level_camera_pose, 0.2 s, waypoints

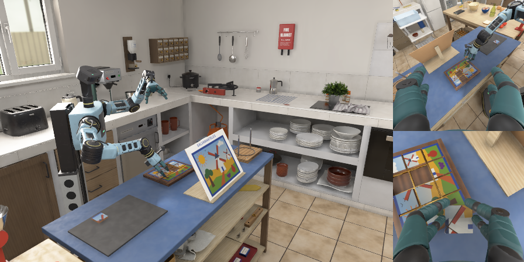R -208 765 1533, 49 85 22, 47 -5 -88, 24, tips 19 -22 129, 19 18 128, -19 33 131, -19 -33 131. L -274 412 1885, 30 58 -76, -95 13 -27, 112, tips 19 66 131, 19 -66 131, -19 -66 131, -19 66 131. Base. Camera 848, -1 32 95, 100 2 0
R448691633549585522547495412024t500500500i500500500m500500500r500500500 L431603721530558424405513473112t500500500i500500500m500500500r500500500 B500500500

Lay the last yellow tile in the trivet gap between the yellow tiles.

R454692651546583532563495423024m500487498r500513497 L431603721530557424405514473112
